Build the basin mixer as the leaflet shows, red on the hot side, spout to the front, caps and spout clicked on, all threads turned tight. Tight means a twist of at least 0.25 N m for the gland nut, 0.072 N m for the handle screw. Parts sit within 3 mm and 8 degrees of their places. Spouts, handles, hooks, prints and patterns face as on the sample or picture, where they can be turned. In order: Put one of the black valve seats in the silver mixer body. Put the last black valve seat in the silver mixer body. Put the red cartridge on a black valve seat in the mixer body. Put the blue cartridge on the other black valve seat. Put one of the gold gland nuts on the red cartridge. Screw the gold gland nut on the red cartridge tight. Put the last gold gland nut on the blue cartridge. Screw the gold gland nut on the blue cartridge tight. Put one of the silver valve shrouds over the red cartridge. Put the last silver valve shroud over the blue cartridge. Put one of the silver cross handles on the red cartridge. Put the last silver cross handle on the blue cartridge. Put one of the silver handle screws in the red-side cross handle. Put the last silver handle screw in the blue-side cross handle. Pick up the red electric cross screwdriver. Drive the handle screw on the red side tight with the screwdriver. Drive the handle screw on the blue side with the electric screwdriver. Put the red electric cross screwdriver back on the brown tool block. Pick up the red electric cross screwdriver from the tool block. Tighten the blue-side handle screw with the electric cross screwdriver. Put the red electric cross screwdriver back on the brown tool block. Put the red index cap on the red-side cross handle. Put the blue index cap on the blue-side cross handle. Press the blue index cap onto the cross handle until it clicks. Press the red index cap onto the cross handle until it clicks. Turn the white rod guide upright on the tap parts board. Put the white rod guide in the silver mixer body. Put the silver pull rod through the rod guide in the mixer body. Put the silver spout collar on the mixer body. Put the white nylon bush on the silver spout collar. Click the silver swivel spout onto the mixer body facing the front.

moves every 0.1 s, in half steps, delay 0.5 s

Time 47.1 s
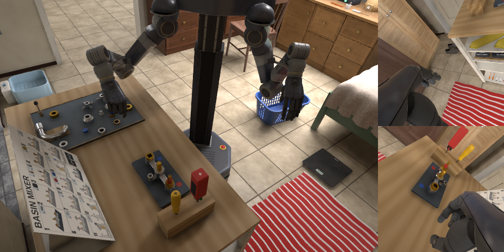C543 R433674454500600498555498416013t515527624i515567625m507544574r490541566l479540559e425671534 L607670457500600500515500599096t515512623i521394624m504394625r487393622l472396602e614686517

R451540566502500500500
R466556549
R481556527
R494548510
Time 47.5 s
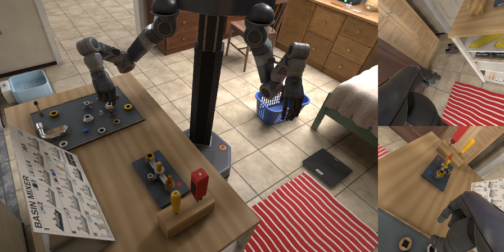C543 R419675473500600499556499417013t515527624i515567625m507544574r490541566l479540559e424671549 L607670457500600500515500599096t515512623i521394624m504394625r487393622l472396602e614686517

R498528502
hold
hold
hold
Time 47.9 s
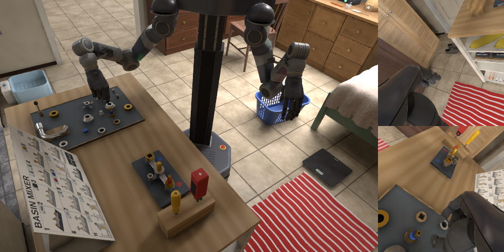C543 R411684484500600499556499417013t515527624i515567625m507544574r490541566l479540559e428674555 L607670457500600500515500599096t515512623i521394624m504394625r487393622l472396602e614686517

R512510506500498500500
R519524510500496500500
R517534511500496500500
R510536508
R505530503500498500500
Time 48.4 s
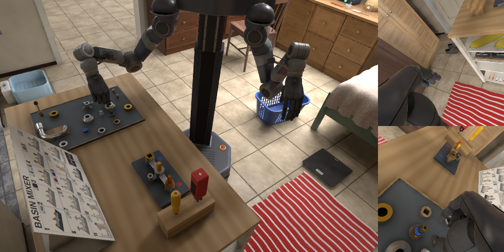C543 R410689484500600500556500417013t515527624i515567625m507544574r490541566l479540559e432677556 L607670457500600500515500599096t515512623i521394624m504394625r487393622l472396602e614686517

R502522502
R500512502
hold
hold
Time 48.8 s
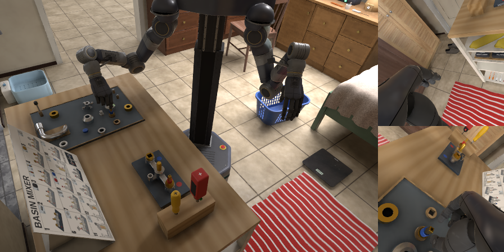C543 R413695485500600500558500418013t515527624i515567625m507544574r490541566l479540559e437680557 L607670457500600500515500599096t515512623i521394624m504394625r487393622l472396602e614686517

Rt500505500i500496500
Rt500506500i500495500
Ri500495500
Rt500505500i500495500
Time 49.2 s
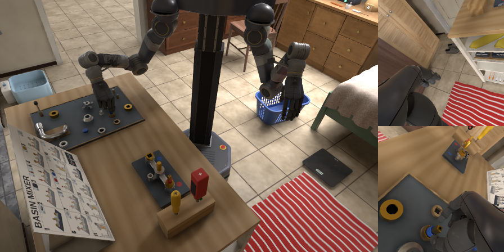C543 R414699486500600500558500419013t515527624i515567625m507544574r490541566l479540559e439681557 L607670457500600500515500599096t515512623i521394624m504394625r487393622l472396602e614686517

Rt500504500i500495500
Rt500504500i500495500
Rt500505500i501494500
Rt500501499i500498499
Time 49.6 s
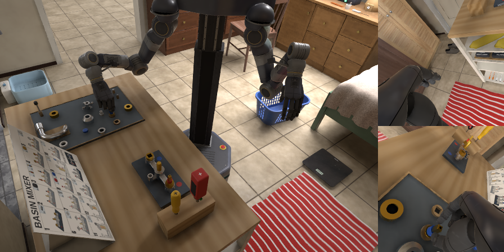C543 R414699486500600500558500419007t515531624i515563626m507544574r490541566l479540559e439681557 L607670457500600500515500599096t515512623i521394624m504394625r487393622l472396602e614686517

Rt501507497i501492497m500500499r500500499
Rt502514495i503487495m500500497r500500497l500500497
Rt502518494i503484494
Rt502517494m500500497r500500497
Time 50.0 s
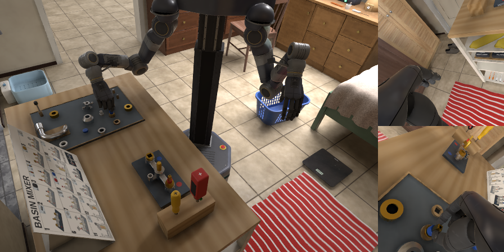C543 R414699486500600500558500419001t515535625i516558626m507544574r490541566l479540559e439681557 L607670457500600500515500599096t515512623i521394624m504394625r487393622l472396602e614686517

Ri502483493m500500497r500500497l501501498
Rm500500497l501501498
Rm500500497r500500497l500501498
R500496502
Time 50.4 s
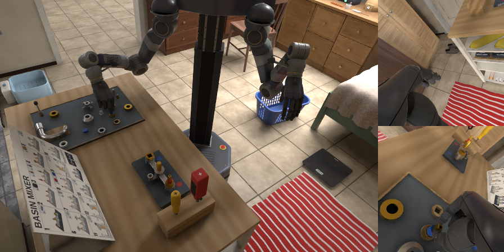C543 R414699486500600500558500419000t515536624i517556625m507544573r490541564l479540557e439681557 L607670457500600500515500599096t515512623i521394624m504394625r487393622l472396602e614686517

R502482502m500500497r500501497l500500498
R504468499
R510454488m500500497l500501498e472482496
R521446475m500500497r499501498
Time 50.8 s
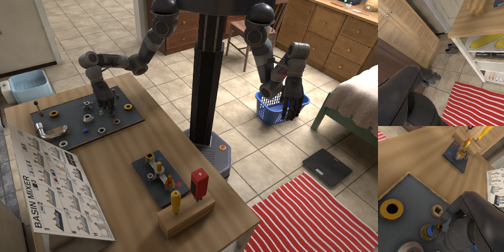C543 R414699486500600500558500419000t515537624i516556625m507544569r490541560l479541554e439681557 L607670457500600500515500599096t515512623i521394624m504394625r487393622l472396602e614686517

R538454452
R553468433
R561478423
R564482420
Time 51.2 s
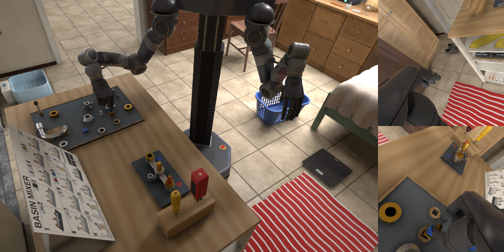C543 R414693484500600500558500419000t515537624i516556625m507544566r490541557l479541552e435679557 L607670457500600500515500599096t515512623i521394624m504394625r487393622l472396602e614686517

R564484418500502500500
R564484418e481480443
R564484418e482478440
R564484420e487478435
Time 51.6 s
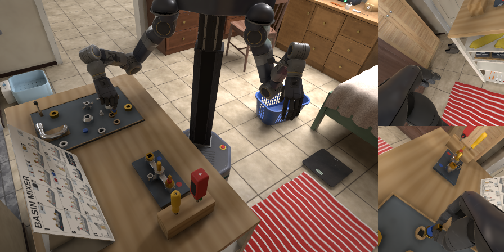C543 R425686471500600500558500419000t515537624i516556625m507544563r490542556l478542551e430677549 L607670457500600500515500599096t515512623i521394624m504394625r487393622l472396602e614686517

R564486420
R564484418
R564484418
R564486418498502500500
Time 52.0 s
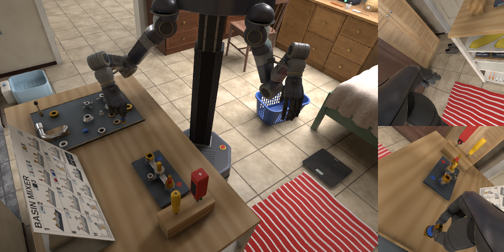C543 R438682452500600501558501418000t515537624i516556625m507544563r490542556l478542551e426672535 L607670457500600500515500599096t515512623i521394624m504394625r487393622l472396602e614686517

R562488420
R559494425
R551504435
R540514448e520484461
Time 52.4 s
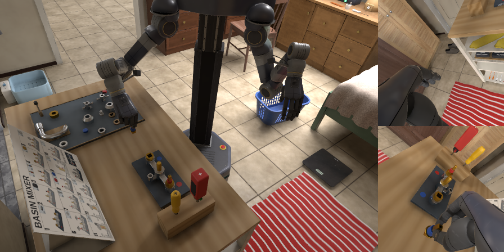C543 R452679434500600501558501418000t515537624i516556625m507544563r490542556l478542551e425666519 L607670457500600500515500599096t515512623i521394624m504394625r487393622l472396602e614686517

R522524470e512496481
R508528488
R502518500
hold
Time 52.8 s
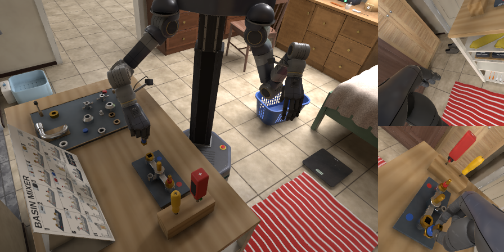C543 R464678419500600501557501418000t515537624i516556625m507544563r490542556l478542551e428662507 L607670457500600500515500599096t515512623i521394624m504394625r487393622l472396602e614686517

R498498502
hold
R498500502
R497504503500498498500
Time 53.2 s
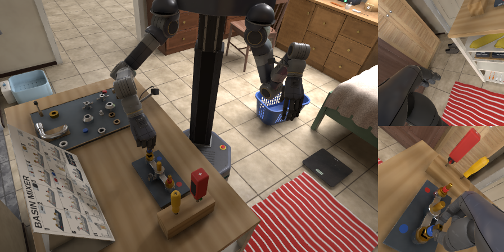C543 R468684413500600501557501418000t515537624i516556625m507544563r490542556l478542551e432660501 L607670457500600500515500599096t515512623i521394624m504394625r487393622l472396602e614686517

R494506501499496496500
R496506501
R498504502
R501508504
R501512504
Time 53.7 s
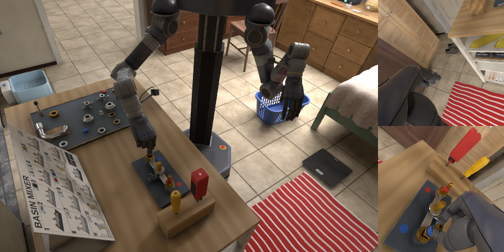C543 R468684413500600500557500418000t515537624i516556625m507544563r490542556l478542551e432661502 L607670457500600500515500599096t515512623i521394624m504394625r487393622l472396602e614686517

R500508502t503516494m500501499r500501500l500500499
hold
hold
R500512502t504519493i504479491
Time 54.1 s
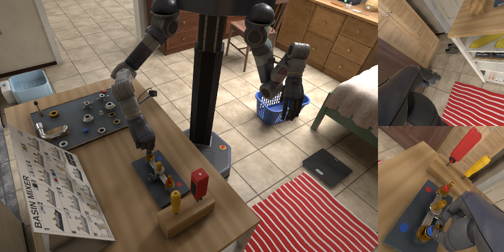C543 R467685413502600500558499419000t515537624i516556625m507544563r490542556l478542551e432662502 L607670457500600500515500599096t515512623i521394624m504394625r487393622l472396602e614686517

R500520502t505530485i506469483m500499501l501500501
R499522504t506535482i508465479
R499522504t506535481
R498518502i508464478m500501499
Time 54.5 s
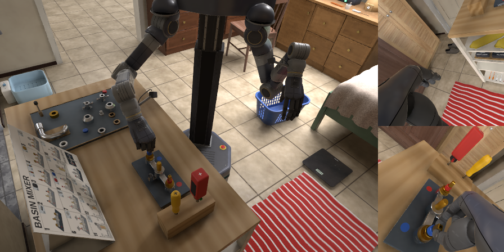C543 R468687413502600500558499419000t515537624i516556625m507545563r490543556l478542551e432662502 L607670457500600500515500599096t515512623i521394624m504394625r487393622l472396602e614686517

Ri508465479
R500506502502500500500
R498498502t504527488i506472486
R498498502t501510497i502490497
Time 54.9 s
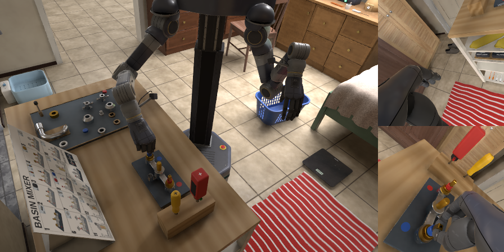C543 R468689413502600499558499419000t515538624i516556625m507544563r490543556l478542551e433664503 L607670457500600500515500599096t515512623i521394624m504394625r487393622l472396602e614686517

Rt500499500i500501500
R501498504t500498500i500502500
Rt500497499i499503499
Rt500496499i499503499
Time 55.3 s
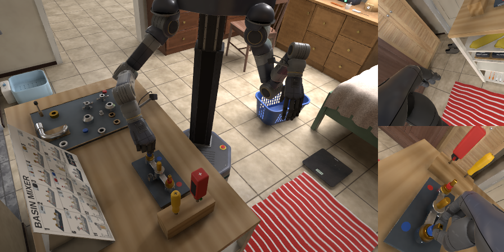C543 R468689413502600499558498419000t515538624i516556625m507546562r490543556l478542551e433664503 L607670457500600500515500599096t515512623i521394624m504394625r487393622l472396602e614686517

Rt500495500i499504500m500501503r500499502l500499501
Rm500499505r500497504l501497503
Rt500498501m499498508r500498506l501498505
Rm499499504r500499503l500499503
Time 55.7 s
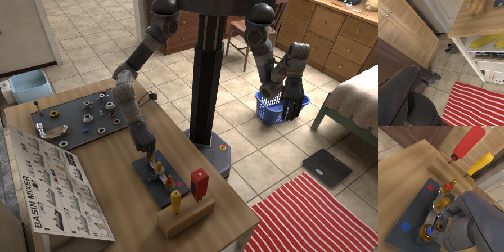C543 R468689413502600500558499419001t515536624i516558626m507546562r490543556l478542551e433664503 L607670457500600500515500599096t515512623i521394624m504394625r487393622l472396602e614686517

Rm500500502r500500502l500500502
Rm500500502r500500502l500500502
Rm500500502
Rm500500502r500500502
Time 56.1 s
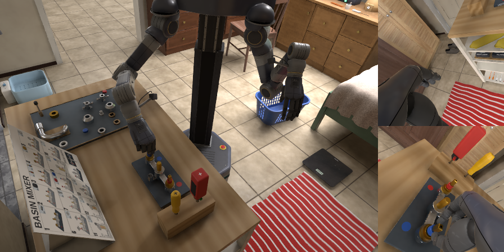C543 R468689413502600500558499419008t515531624i515563625m507545566r490541559l479540553e433664503 L607670457500600500515500599096t515512623i521394624m504394625r487393622l472396602e614686517

R498490502m500500502r500500502l500500502
R498482502m500500502r500500502
R500476502m500500502
R500476502m500500502
R500484502
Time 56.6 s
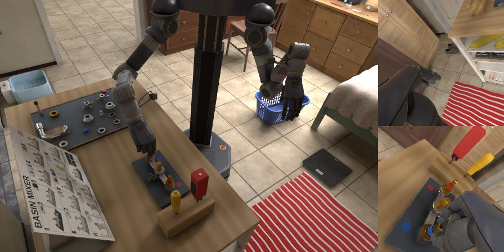C543 R468689413502600500558499419008t515530624i515563625m506544571r490541564l478539558e433664503 L607670457500600500515500599096t515512623i521394624m504394625r487393622l472396602e614686517

hold
hold
hold
hold
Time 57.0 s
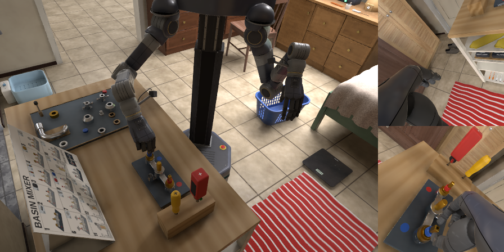C543 R468685413502600500558499419008t515530624i515563625m507544573r490541566l478539559e432662502 L607670457500600500515500599096t515512623i521394624m504394625r487393622l472396602e614686517

hold
R498500502
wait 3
Rt500499501i500502501m500500501
Rt500490502i500513502m499501511
Rt500475502i503527502m498510532
Rt500465499i506532499m497536546
Rt500468497i506528497m500558538
Ri506517496m502546517
Rt500491498m503529502
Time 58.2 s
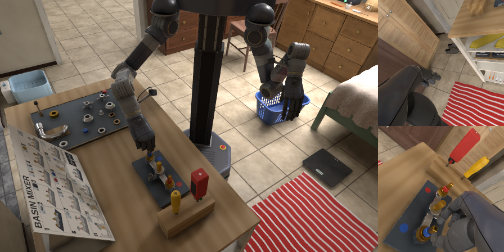C543 R467684413502600500558499419012t515528625i515567627m506544577r490541566l478539559e432662502 L607670457500600500515500599096t515512623i521394624m504394625r487393622l472396602e614686517

Ri502503499m501512499
hold
R497494503t500506501i500489501m500491500
R491478506500502500500t500511501i500483501m500487500
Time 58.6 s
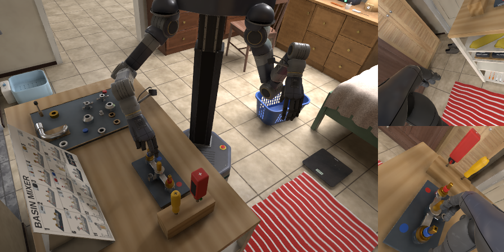C543 R467684413502600500558499419086t515493624i521601626m504588626r490541566l478539559e432662502 L607670457500600500515500599096t515512623i521394624m504394625r487393622l472396602e614686517

R479466515500506500500t500515501i500485501m500488500e483486506
R455470529500514500500t500513500i500487500m500488500e475494524
R432480542500522500500t500512500i500494500m500488500
R415494552500526500500t500506500i500495500m500495500
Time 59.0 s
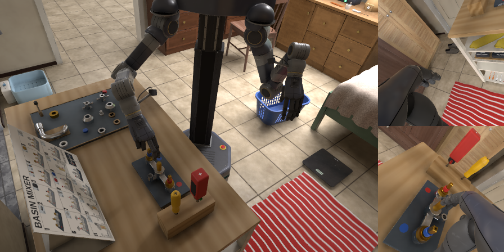C543 R467684413502600500558499419096t515488623i524606624m506606625r490541566l478539559e432662502 L607670457500600500515500599096t515512623i521394624m504394625r487393622l472396602e614686517

R406502556500530500500t500505500i500498500m500496500
R404508556500532500500t500506500i500496500l501500500
R404510556502534500500t500501500i500499500m500499500e488520564
R404512556502534502500t500505500i500497500m500497500e489516562
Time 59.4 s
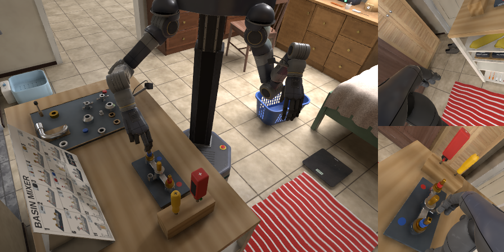C543 R458678418502600500550499413064t515506624i523584625m506586625r490541566l478539559e427661507 L607670457500600500515500599096t515512623i521394624m504394625r487393622l472396602e614686517

R404510556500536502500t500499500i500501500m500499500e496518556
R406510558500536500500e502518553
R406510558502538500500e503514549
R404510556502538502500e503510542
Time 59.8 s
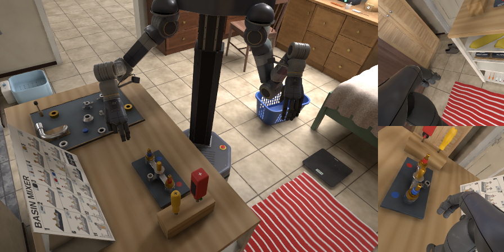C543 R437680430502600499528499404054t515513624i523581625m506583625r490541566l479539559e424667522 L607670457500600500515500599096t515512623i521394624m504394625r487393622l472396602e614686517

R404510556500538502500e504510538
R404510556500538502500e504508534
R404510556500538502500e501504531
R406510556500538500500
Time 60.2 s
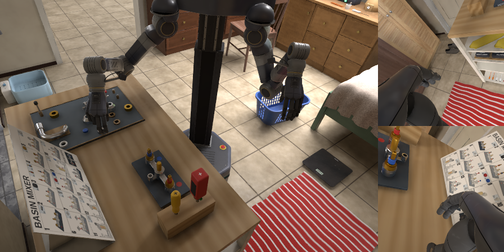C543 R416682442502600499500499400055t515512624i523582625m506582625r490541566l479539559e424671534 L607670457500600500515500599096t515512623i521394624m504394625r487393622l472396602e614686517

R406510558500538500500
R404510556502536502500
R404510556502536502500
R406508556500536502500e489488517
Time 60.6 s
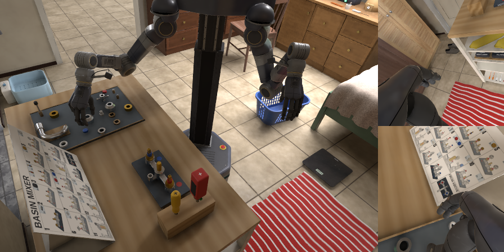C543 R395685454501600499471500404055t515512624i523582625m506582625r490541566l479539559e425673542 L607670457500600500515500599096t515512623i521394624m504394625r487393622l472396602e614686517

R406508556500534502500
R406512556500532502500
R408516556500530502500
R417520551500528502500
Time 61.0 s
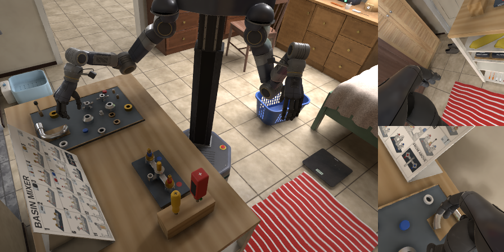C543 R374687467501600500446501416055t515512624i523582625m506582625r490541566l479539559e425672546 L607670457500600500515500599096t515512623i521394624m504394625r487393622l472396602e614686517

R432528542500522502500
R457536526500514502500
R480534513500508502500e503502503
R495520505
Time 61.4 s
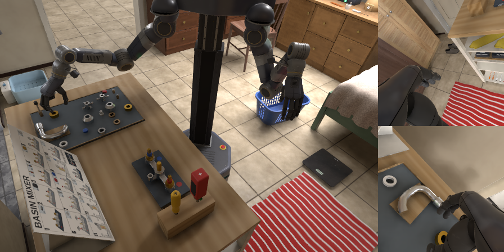C543 R356690477501600500429500430055t515512624i523582625m506582625r490541566l479539559e423670548 L607670457500600500515500599096t515512623i521394624m504394625r487393622l472396602e614686517

R501504504500502500500
hold
hold
hold
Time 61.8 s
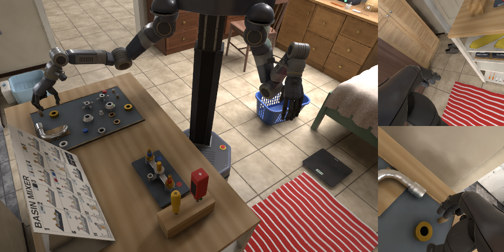C543 R343698485500600500419500441055t515512624i523582625m506582625r490541566l479539559e421668548 L607670457500600500515500599096t515512623i521394624m504394625r487393622l472396602e614686517

hold
R504496499
hold
hold
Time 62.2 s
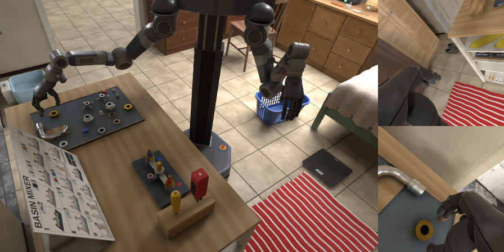C543 R342698485501600500419501442055t515512624i523582625m506582625r490541566l479539559e421668548 L607670457500600500515500599096t515512623i521394624m504394625r487393622l472396602e614686517

hold
R507512496498500500500
R512524491
R513534493
R507534496
R504530499
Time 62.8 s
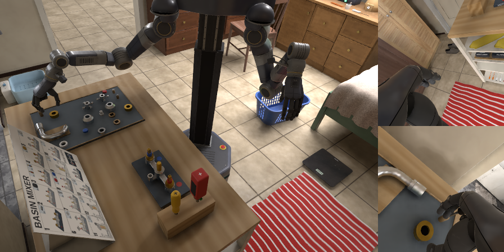C543 R343698485500600500419501442055t515512624i523582625m506582625r490541566l479539559e421668548 L607670457500600500515500599096t515512623i521394624m504394625r487393622l472396602e614686517

R502520502
R501510504
hold
R500498502
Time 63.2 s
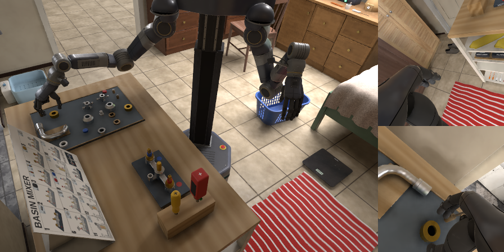C543 R345704483500600500419500442055t515512624i523582625m506582625r490541566l479539559e424671547 L607670457500600500515500599096t515512623i521394624m504394625r487393622l472396602e614686517

Rt500504500i500496500m500496500
Rt500505500i500495500m500495500
Rt500505500i500495500
Rt500504500i500495500m500495500
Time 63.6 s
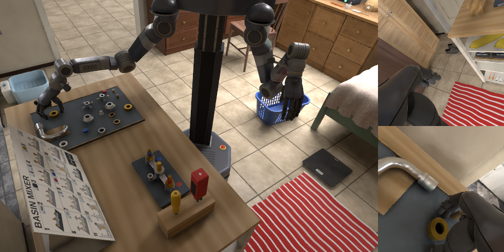C543 R345708483500600500419500442055t515512624i523582625m506582625r490541566l479539559e425672547 L607670457500600500515500599096t515512623i521394624m504394625r487393622l472396602e614686517

Rt500504500i500495500m500495500
Rt500504500i500495500m500495500
Rt500504500i500495500m500495500
Rt500504500i500495500m500495500
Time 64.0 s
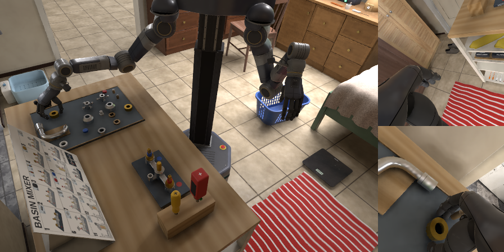C543 R345708483500600500419500442048t515515624i523578625m506578625r490541566l479539559e425672547 L607670457500600500515500599096t515512623i521394624m504394625r487393622l472396602e614686517

Rt500505500i500495500m500495500
Ri500499500m500499500
Rt501513497i500496498m500496498r500500498l500500499
Rt502521495i499492498m500493497r500500497l500500497
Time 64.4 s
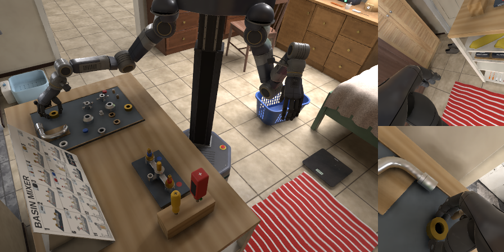C543 R345708483500600500419500442037t515519624i523571625m506572625r490541566l479539559e425672547 L607670457500600500515500599096t515512623i521394624m504394625r487393622l472396602e614686517

Rt502522494i499490497m500490496
Ri498488497m500488496r500500497l501501497
Rr500500497
Rt501521495l501501498
Rr500500497l500500498
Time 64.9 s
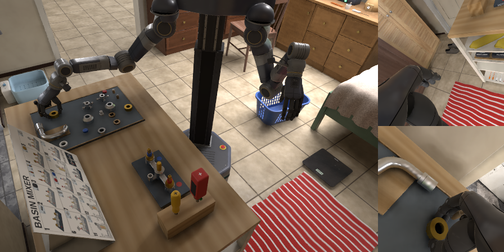C543 R345708483500600500419500442034t515521625i524570625m506570625r490541565l479539559e425672547 L607670457500600500515500599096t515512623i521394624m504394625r487393622l472396602e614686517

R502496502
R502482502r500501497l500500498
R502466502
R500446502
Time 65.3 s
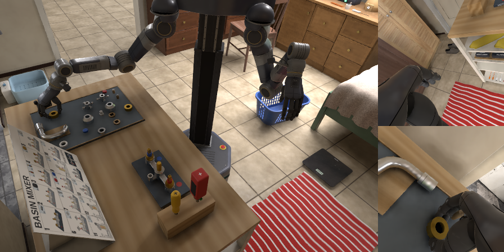C543 R345708483500600500419500442032t515522624i523569625m507570625r490541561l479540555e425672547 L607670457500600500515500599096t515512623i521394624m504394625r487393622l472396602e614686517

R500432502i499489498r500501498l500501499
R502420502e477474505
R502418502e474470504
R501428504e478472501
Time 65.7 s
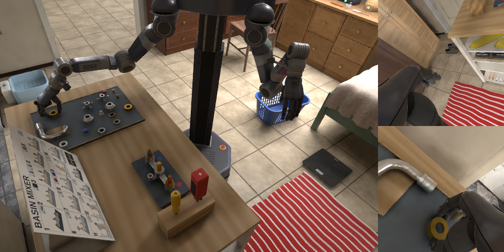C543 R345706483500600500419500442032t515522624i523569625m507569625r490541558l479540553e424671547 L607670457500600500515500599096t515512623i521394624m504394625r487393622l472396602e614686517

R502444502500500500500e483478498
R502468502e491488498
Re498494498
hold
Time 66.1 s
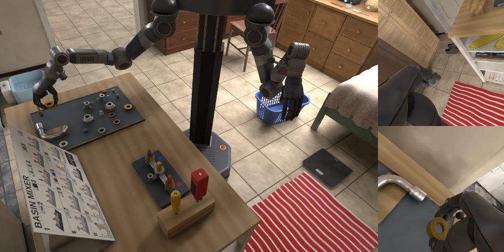C543 R345691483500600500419500442032t515522624i524569625m507569625r490542556l478541551e421667547 L607670457500600500515500599096t515512623i521394624m504394625r487393622l472396602e614686517

Rt503522494r499501500l500501499
R502498502
hold
B501502498
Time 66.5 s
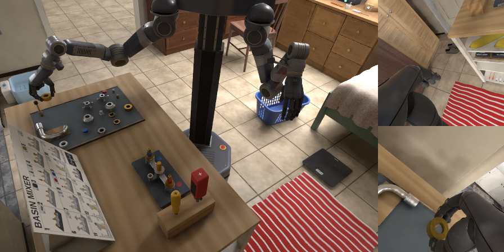C543 R345682483500600500419500442032t515522624i524569626m507569625r490542556l478541551e417663547 L607670457500600500515500599096t515512623i521394624m504394625r487393622l472396602e614686517

B505508492
B511517482
B517527472
B522535464
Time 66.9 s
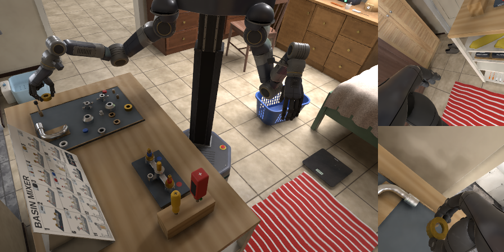C543 R345682483500600500419500442032t516522624i524569626m507569625r490543556l478542551e417663547 L607670457500600500515500599096t515512623i521394624m504394625r487393622l472396602e614686517

B526542458
B530547452
B534551447
B536553443
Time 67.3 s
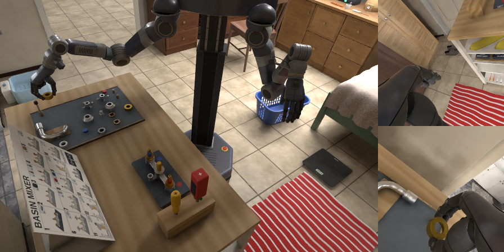C543 R347682488500600499416500446032t516522624i524569626m507569625r490543556l478542551e423663548 L607669449500600499520500598096t515512623i521394624m504394625r487393622l472396602e618686508

B537555442
B537555442
B536554443
B534551446
